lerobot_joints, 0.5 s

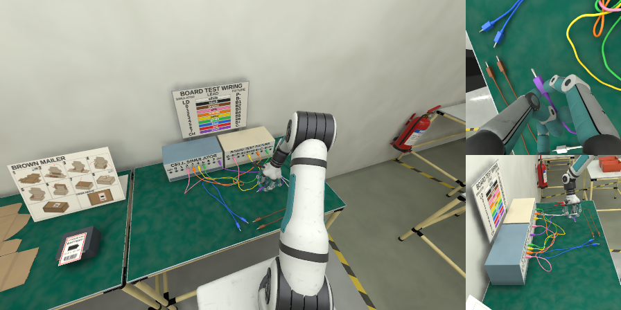R joints 29 46 94 20 58 32, 533 -182 945, -10 38 -92, 24 -89 -40, 39, tips 0 28 100, 11 -2 144, 16 22 109, -16 22 108, -12 -2 144. Torso joints 780. Base. Camera 21 159 1732, 69 -24 -68, -32 -95 0
{"j1.pos": 29.3, "j2.pos": 46.2, "j3.pos": 94.1, "j4.pos": 19.7, "j5.pos": 58.0, "j6.pos": 32.4, "grip.pos": 25, "thumb_x.pos": 0.0, "thumb_y.pos": 27.9, "thumb_z.pos": 100.0, "index_x.pos": 11.3, "index_y.pos": -1.8, "index_z.pos": 143.5, "middle_x.pos": 16.1, "middle_y.pos": 22.2, "middle_z.pos": 108.6, "ring_x.pos": -16.0, "ring_y.pos": 22.1, "ring_z.pos": 108.2, "little_x.pos": -11.6, "little_y.pos": -1.8, "little_z.pos": 143.7, "t1.pos": 779.7, "forward.pos": 0.0, "left.pos": 0.0, "turn_left.pos": 0.0}

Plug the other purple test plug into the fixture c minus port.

{"j1.pos": 32.6, "j2.pos": 46.0, "j3.pos": 91.5, "j4.pos": 29.5, "j5.pos": 44.2, "j6.pos": 73.9, "grip.pos": 25, "thumb_x.pos": 0.0, "thumb_y.pos": 28.5, "thumb_z.pos": 99.8, "index_x.pos": -1.2, "index_y.pos": -0.5, "index_z.pos": 136.1, "middle_x.pos": 15.7, "middle_y.pos": 22.2, "middle_z.pos": 109.0, "ring_x.pos": -15.6, "ring_y.pos": 22.2, "ring_z.pos": 107.8, "little_x.pos": 1.1, "little_y.pos": -0.8, "little_z.pos": 136.2, "t1.pos": 779.6, "forward.pos": 0.0, "left.pos": 0.0, "turn_left.pos": 0.0}
